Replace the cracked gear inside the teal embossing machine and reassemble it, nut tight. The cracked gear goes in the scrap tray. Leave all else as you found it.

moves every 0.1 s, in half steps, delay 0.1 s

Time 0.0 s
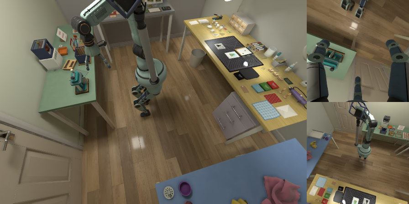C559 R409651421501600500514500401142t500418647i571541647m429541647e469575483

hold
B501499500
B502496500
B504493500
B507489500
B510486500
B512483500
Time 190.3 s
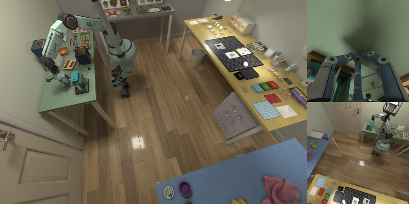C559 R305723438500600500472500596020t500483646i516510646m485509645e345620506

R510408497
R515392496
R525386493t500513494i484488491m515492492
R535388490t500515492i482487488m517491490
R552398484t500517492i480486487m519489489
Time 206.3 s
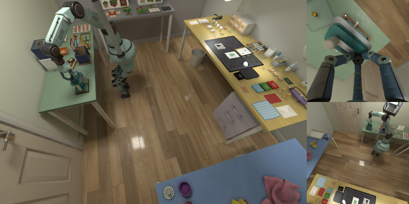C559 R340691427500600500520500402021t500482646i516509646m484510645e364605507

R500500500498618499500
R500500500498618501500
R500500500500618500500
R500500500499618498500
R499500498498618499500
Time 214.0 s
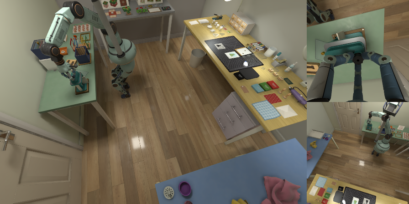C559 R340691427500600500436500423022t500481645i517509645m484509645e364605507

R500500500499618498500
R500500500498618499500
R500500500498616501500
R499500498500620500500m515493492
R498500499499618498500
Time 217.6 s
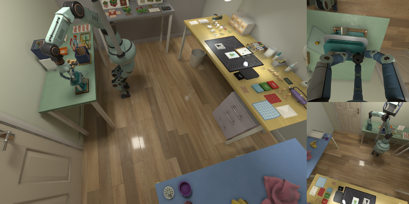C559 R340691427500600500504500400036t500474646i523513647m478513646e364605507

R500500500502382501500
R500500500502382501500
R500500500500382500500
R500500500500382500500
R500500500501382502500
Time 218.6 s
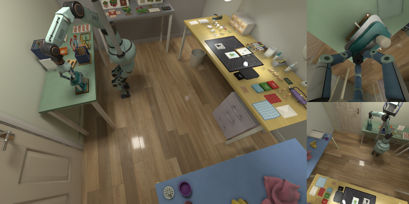C559 R340691427500600500577500564036t500474646i523513647m478513646e364605507

R500500500500440500500
R500500500498468501500
hold
hold
R500500500500504500500t500504500i496498500m503498500
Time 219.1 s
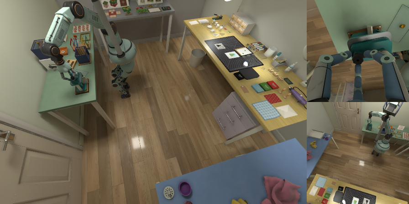C559 R340691427500600500546500589036t500474646i523513647m478513646e364605507

R500500500500506500500
R500500500500512500500i495498500m503498501
R500500500500518500500t500504501i496498500m503498501
R502500499500534500500i497498500m504498500
R502500499500552500500t500499500i499499499m502499499
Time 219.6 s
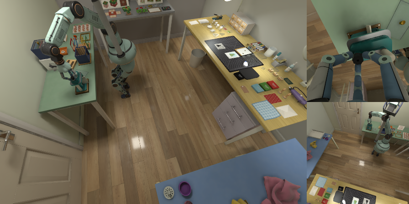C559 R340691427500600500557500582026t500479647i518510647m481511647e364604507

R500500500500580500500t500502498i494497497m506496497
R498500501499604498500t500508496i488494494m510493494
R500500500499614498500t500512494i483491491m516490491
R500498500500618500500t500511495i483492491m516490491
R500498500500618500500
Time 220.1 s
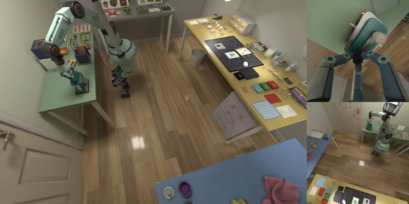C559 R340691427500600500600500509021t500481645i516507646m484510646e364605507

R500498500499618498500
R500498500498618499500i483494491m515489491
R500498500500620500500
R500498500500618500500
R498498501499618498500
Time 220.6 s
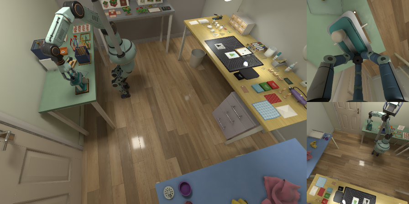C559 R340691427500600500551500414021t500481645i516507646m484510646e364605507

R498498501498618499500
R498500501498618501500
R498500501500618500500
R498500501499618498500i482495491
R498500501499618498500
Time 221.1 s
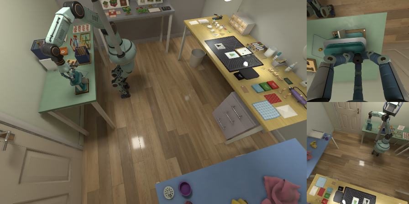C559 R340691426500600500445500416021t500481645i516507645m484510646e364605507

R498500501500618500500
R499500502498616501500
R499500502498618501500
R499498502499620498500
R501498502499616498500
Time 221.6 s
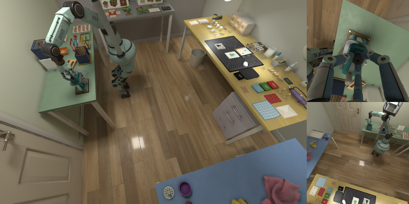C559 R340691426500600500401500514021t500481645i516508646m484510646e364605507

R501500502500616500500
R501500502500618500500
R501498502498618501500
R500498500498614501500
R500498500499588498500
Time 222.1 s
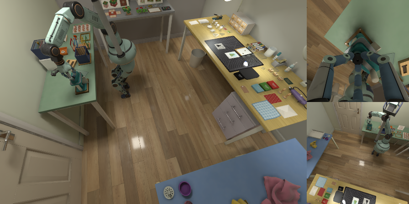C559 R340691427500600500468500595021t500481645i516508646m484510646e364605507

R500498500499562498500
R500498500500530500500t500508497i484497493m513491493
R500498500501510502500t500506498i487499495m511493495
Rm511493494
hold
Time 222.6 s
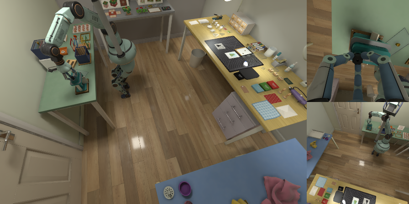C559 R340691427500600500507500600022t500481646i516509646m483510646e364605507

Rt500504498i490498496m509494496
R502498499500496500500t500501500i497499499m503498499
R502498499500492500500t500499500i501500500m499500500
R500498500500488500500t500497500i503501500m497502500
R501498502500482500500t500495500i504502500m496502500
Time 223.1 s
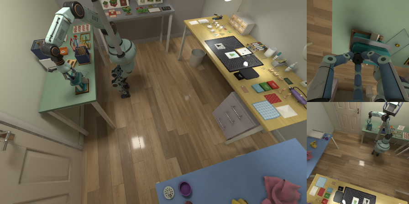C559 R340691427500600500502500600025t500479646i517509646m482511647e364605507

R501500502500468500500
R500500500500448500500t500498500i503502500
R500500500500420500500t500499500i502502500m498501500
R500500500500396500500i502502500
R500500500501384502500t500499500
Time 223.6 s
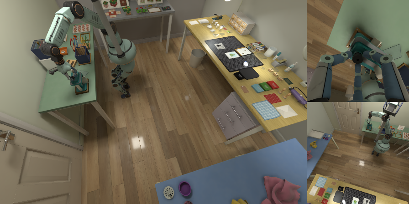C559 R340691427500600500452500588034t500475646i521512646m478513647e364604507

R500500500501382502500
R500500500502382499500
R500500500502382499500
R500502500501382502500
R500500500501382502500
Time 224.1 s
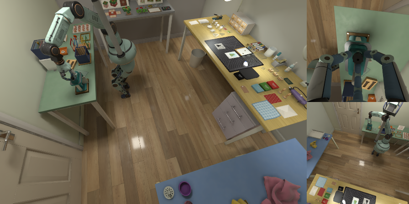C559 R340691427500600500400500496036t500474646i523513646m478513647e364604507

R500500500502382499500
R500500500502384499500
R500500500500382500500
R500500500501380502500
R500500500501382502500
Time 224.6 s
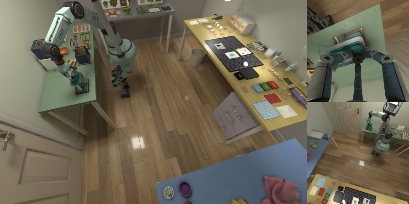C559 R340691427500600500460500408036t500474646i523513646m478513647e364605507

R500500500500384500500
R500500500502384499500
R500500500502382501500
R499500498501382502500
R500500500500382500500
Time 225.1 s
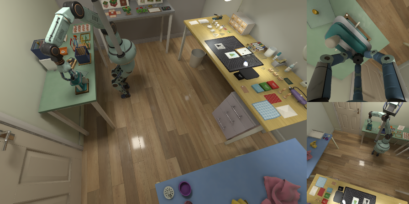C559 R340691427500600500565500424036t500474646i523513646m478513647e364605507

R500500500500382500500
R500500500501382502500
R500500500501382502500
R500500500501382502500
R500500500501382502500
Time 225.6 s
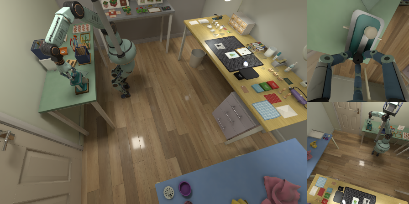C559 R340691427500600500597500525036t500474646i523513646m478513647e364605507

R500500500502386499500
R500500500502412499500
R500500500500440500500
R500500500498468501500
hold
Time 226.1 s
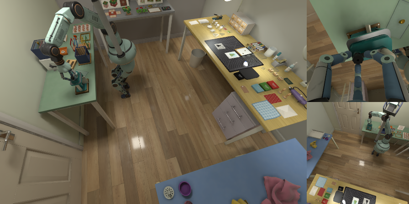C559 R340691427500600500548500588036t500474646i523513646m478513647e364605507

hold
R500500500500504500500t500504500i496498500m504497500
R500500500500506500500
R500500500500512500500i496498500m504497500
R500500500500518500500t500504500i496498500m504498500
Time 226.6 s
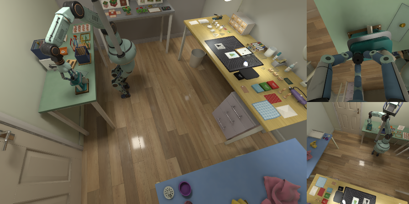C559 R340691427500600500549500587029t500478646i520511646m481511647e364605507

R500500500500534500500i497498500
R500500500500552500500t500501499i497498498m504498498
R500500500500576500500t500505497i492496495m509494495
R500500500499598498500t500508496i489495494m512493493
R500498500499606498500i488495495m511492494
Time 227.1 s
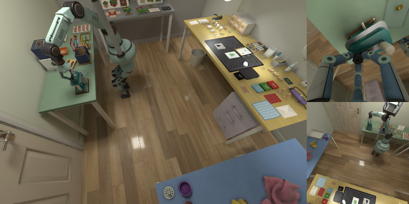C559 R340691427500600500586500551023t500480645i517509645m484510646e364605507

R500498500500608500500t500509496i487495494m512492493
R500498500500610500500t500510496i485494493m514490492
R500498500499608498500t500511495i485493492
R500498500499606498500
R500500500500608500500
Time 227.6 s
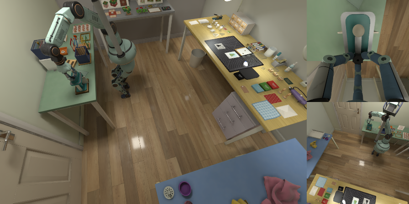C559 R340691427500600500588500453022t500481645i517508645m484510646e364605507

R500500500498608501500
R500498500498610501500
R500498500499608498500
R500498500499608498500
R500498500499608498500i484494492m514490492
